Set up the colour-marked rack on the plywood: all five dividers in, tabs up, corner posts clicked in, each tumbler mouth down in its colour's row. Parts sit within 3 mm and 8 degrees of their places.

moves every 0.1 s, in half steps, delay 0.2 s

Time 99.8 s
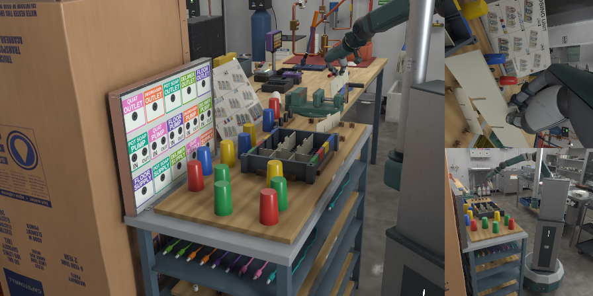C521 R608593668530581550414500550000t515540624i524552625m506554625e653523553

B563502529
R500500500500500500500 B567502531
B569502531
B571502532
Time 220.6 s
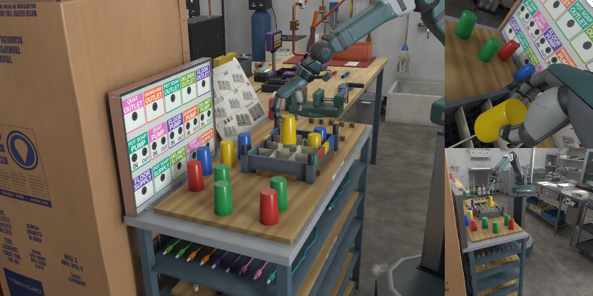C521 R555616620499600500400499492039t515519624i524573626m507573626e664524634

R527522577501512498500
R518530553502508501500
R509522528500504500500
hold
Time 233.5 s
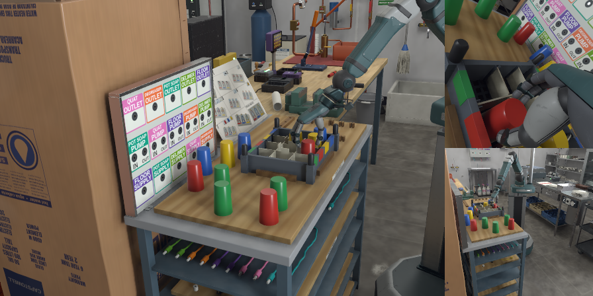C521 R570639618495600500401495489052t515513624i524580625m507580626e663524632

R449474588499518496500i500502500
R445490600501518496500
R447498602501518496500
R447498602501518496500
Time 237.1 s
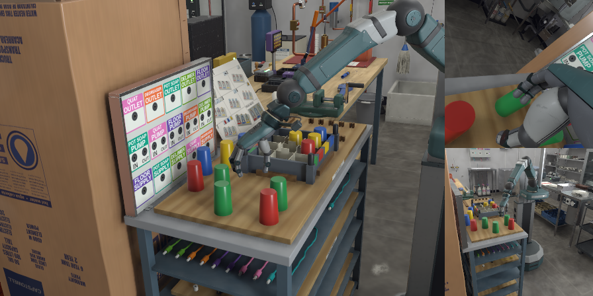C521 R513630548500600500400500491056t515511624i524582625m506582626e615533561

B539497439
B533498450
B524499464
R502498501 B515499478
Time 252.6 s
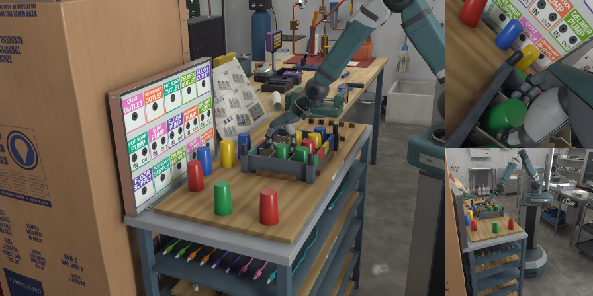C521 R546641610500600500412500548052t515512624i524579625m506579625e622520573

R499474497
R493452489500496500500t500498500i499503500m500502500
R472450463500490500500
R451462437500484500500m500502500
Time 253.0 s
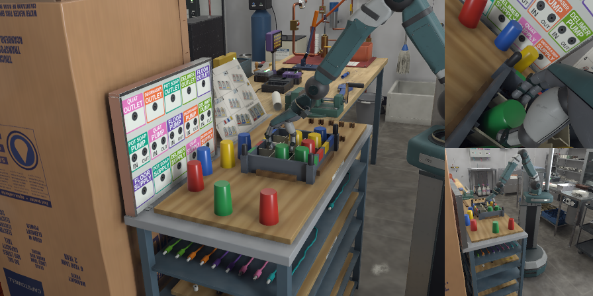C521 R546637609500600500412500548052t515513624i524580625m506580625e625517571

R440480423500480500500i500501500
R435490417500478500500
R436496415500478500500
R436500413500480500500
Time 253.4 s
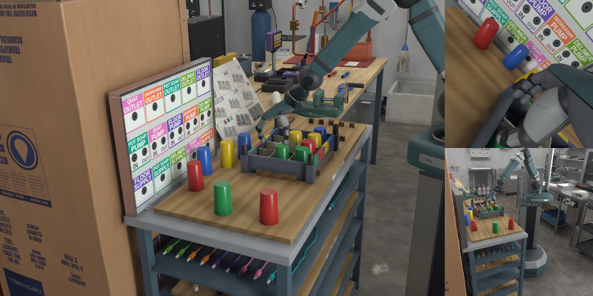C521 R536630597500600500407500536057t515511624i523583625m506583625e623517565

R435502413500482500500
R436502415500482500500
R436500413499482502500
R436500413499482502500
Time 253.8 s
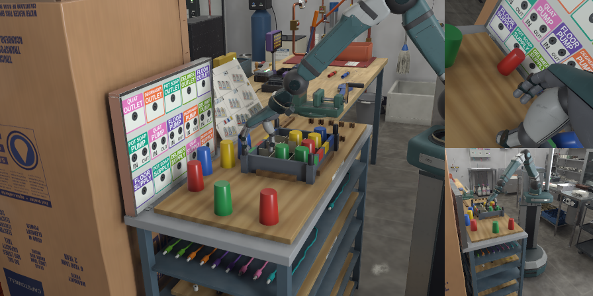C521 R524630581501600500403501523057t515511624i524583625m506583625e617520562

R436500415500484500500
R436502415500484500500
R438506416499486502500
R441512419499486502500
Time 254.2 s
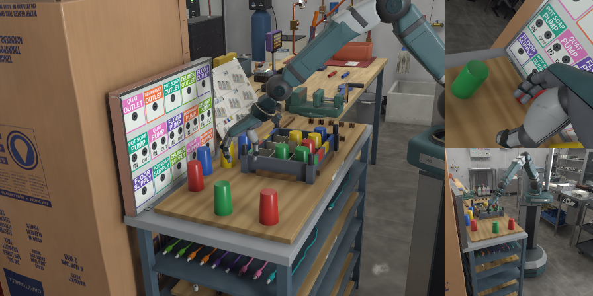C521 R508630562501600500400501509057t515511624i524583625m506583625e607527555

R455524439500490500500
R473530461500494500500
R488522479
R498508493499500502500
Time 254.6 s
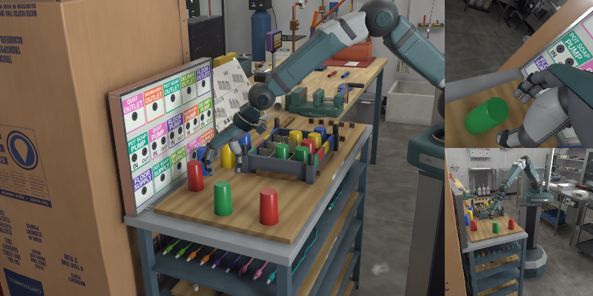C521 R497634547501600500400501500057t515511624i524583625m506583625e599534551

hold
hold
R500512500
R500524500
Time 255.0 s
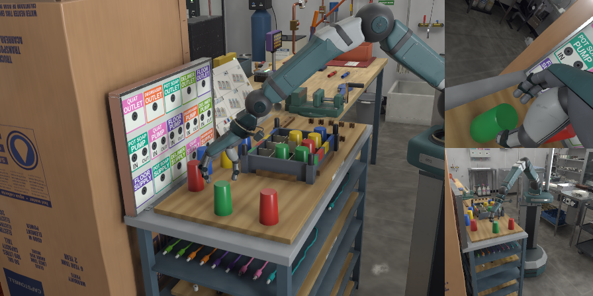C521 R496636546500600500400500499057t515511624i524583625m506583625e598535551

R500530500
R500528500
R500516500
hold
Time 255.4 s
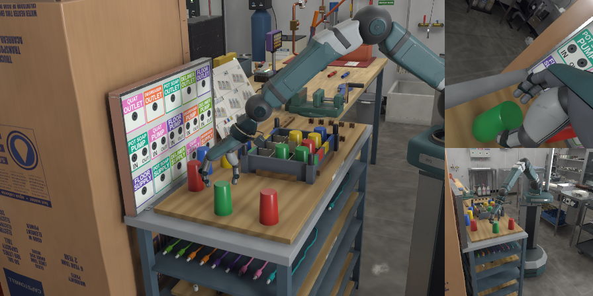C521 R496641546500600500400500499057t515511624i524583625m506583625e596537550

hold
Rt500505500i500495500m500495500
hold
Rt500505500i500495500m500495500
Rt500504500i500495500m500495500
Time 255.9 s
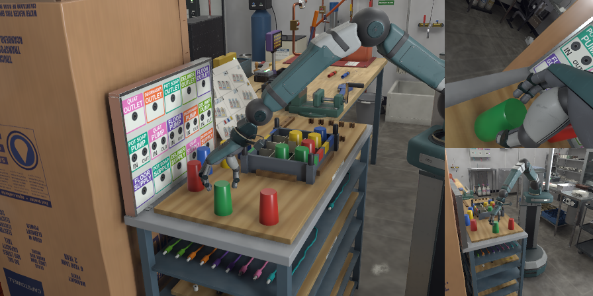C521 R496642546500600500400500499052t515513624i524580625m506580625e596537550

Rt500504500i500495500m500495500
Rt500504500i500495500m500495500
Rt500499500i500496500m500495500
Rt500503500i500499500m500499500
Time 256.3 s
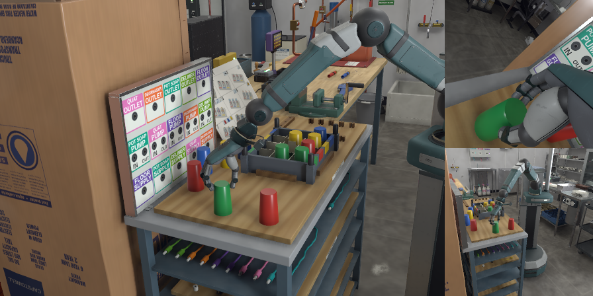C521 R496642546500600500400500499042t515517624i524575625m506575625e596537550

Rt500508499i500499500m500499499
Rt501513498i500498499m500498499
R500496500t501511498i500496499
R502472501t501510498i499494499m500494498
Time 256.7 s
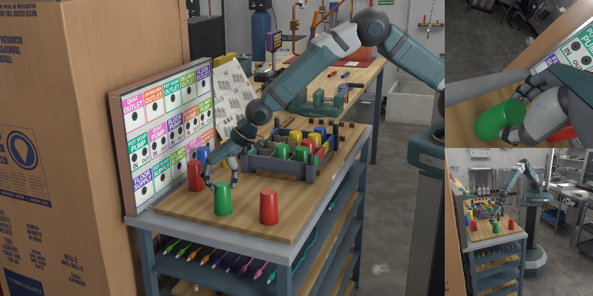C521 R496642546500600500400500499040t515519624i524574625m506574625e596537551

R501444503i499493499
R506420513500502500500
R514408526500504500500t500510499m500494499
R523414546500508500500
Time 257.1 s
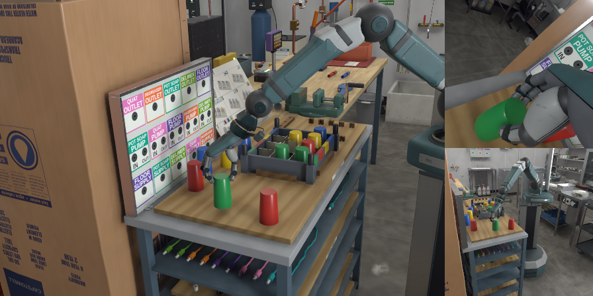C521 R496632547500600500400500500039t516519624i524573625m506573625e600532551

R530426563500512500500
R537442578500514500500
R540458587500516500500
R545472593501518498500
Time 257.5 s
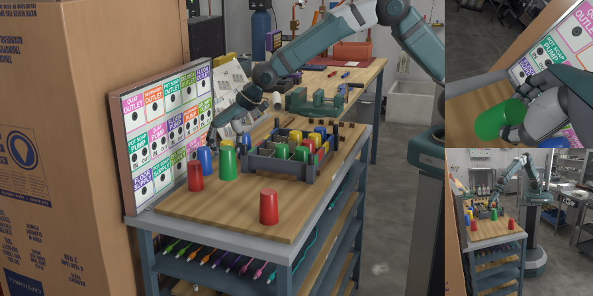C521 R502615559499600500400499508039t515518624i524573625m506573625e610523555

R544484595501518498500
R543492597500518500500
R545496599500518500500
R546498600501520498500
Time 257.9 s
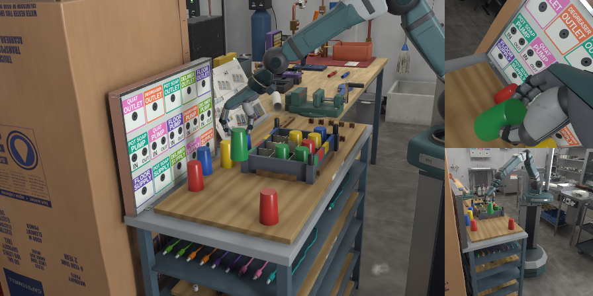C521 R512611579500600500402500521039t515518624i524573625m506572625e618519560

R547500598501520498500
R545502598500520500500
R545508598502520501500
R546520596502520501500
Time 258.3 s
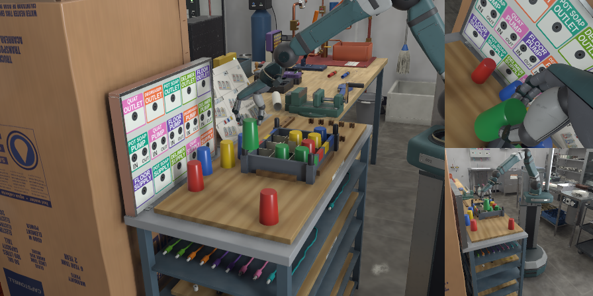C521 R522611599500600499407500536039t515518624i524573625m506572625e623517565

R542532588501518498500
R530542563501512498500
R516546535500506500500
R508530515
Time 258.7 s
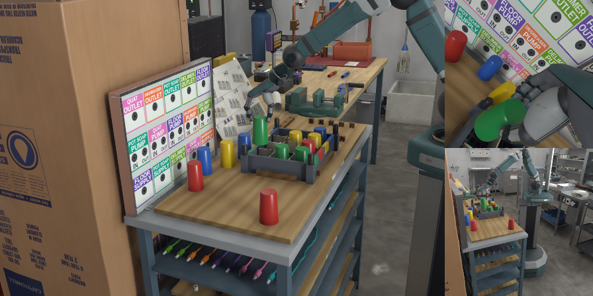C521 R530618616500600500412500547039t515518624i524573625m506572625e623518571

hold
R501500503500500500500
hold
R500504500
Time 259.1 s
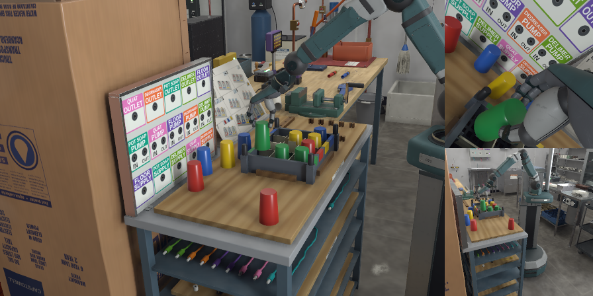C521 R531622618500600500412500548039t515518624i524573625m506572625e622519572

R502524501
R504550501
R501570503
R499574502t501512498i499495499m500495499
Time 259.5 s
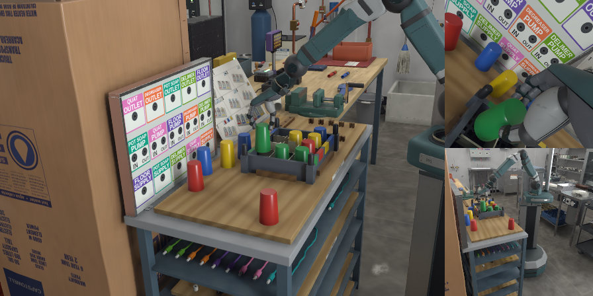C521 R531625618500600500412500548039t515518624i524573625m506572625e621520573

R500558500
R501538498
R500518500
R500506500
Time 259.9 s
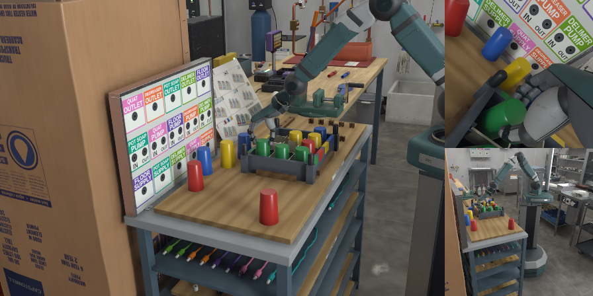C521 R531640618500600500412500548039t515519624i523573625m506573625e614526577

hold
hold
Rt500506499i500497499m500497499
Rt500499500i500499500m500499500
Rt500498500i500502500m500502500
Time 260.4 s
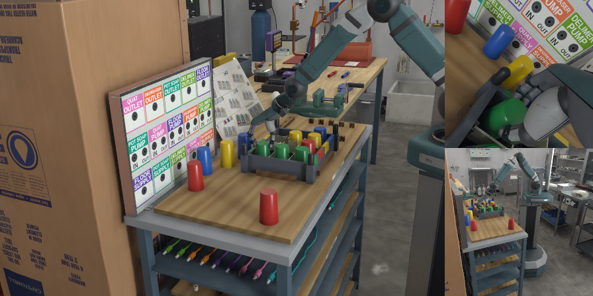C521 R531641618500600500412500548039t515519624i523573625m506573625e614526577

Rt500496500i500504500m500504500
Rt500495500i500507500m500508500
Rt500497500i500505500m500506500
Rm500503500
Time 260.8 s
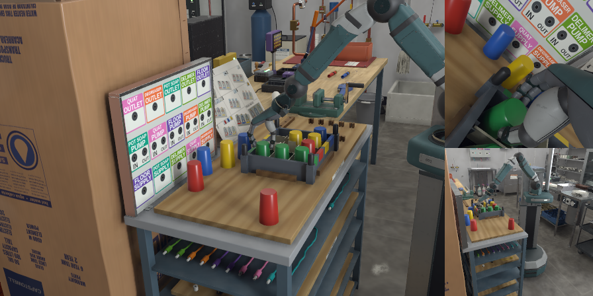C521 R531641618500600500412500548048t515514624i524577625m506577625e613526577

hold
R498486499
R496462499
R480448489500496500500t500498500i500503500m500502500
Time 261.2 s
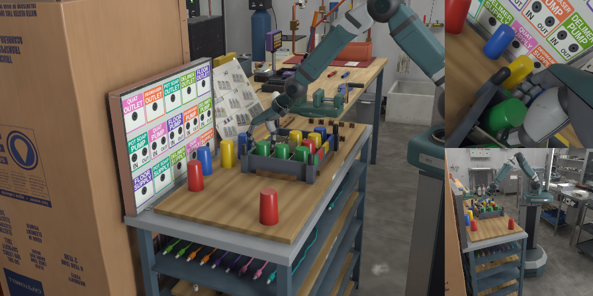C521 R531640618500600500412500548052t515513624i524580625m506580625e614526577

R453448471500490500500
R429462459500486500500m500502500
R417478453500486500500
R414492450500486500500
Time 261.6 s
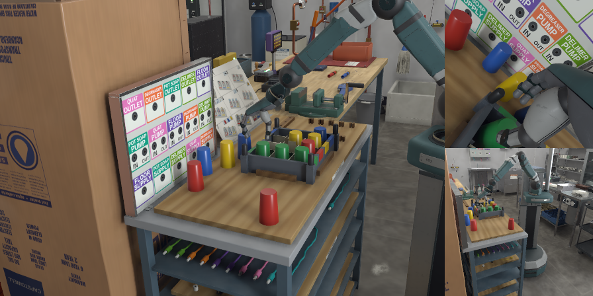C521 R522629613500600500410500543056t515511624i524583625m506582625e614525574

R412498447500486500500
R412500447499486502500
R414500448499488502500
R414500448499488502500
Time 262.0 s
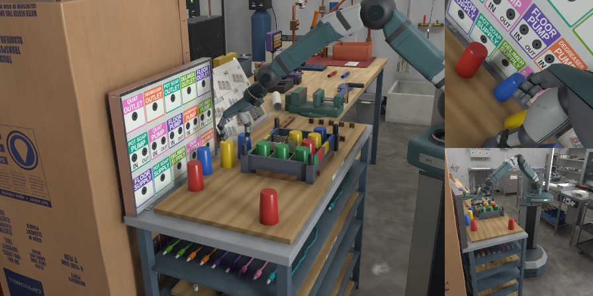C521 R503628603501600500406501533056t515511624i524583625m506583625e604532571

R412500447499488502500
R414506450499488502500
R415516450499490502500
R432526458499492502500
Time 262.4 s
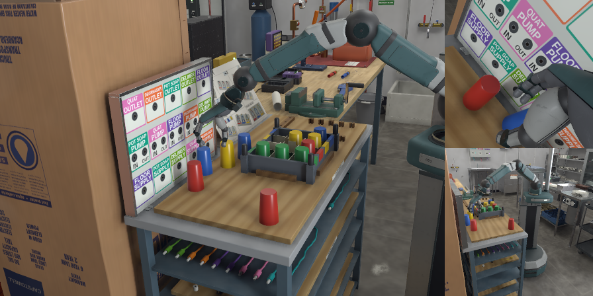C521 R487628594501600500403501526056t515511624i524583625m506583625e596540569

R455534472499494502500
R477530486
hold
R499502497
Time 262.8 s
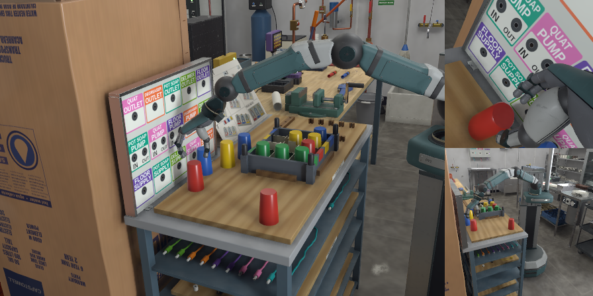C521 R474635586501600500402501520056t515511624i524583625m506583625e585556567

hold
hold
R500512500
R500526500
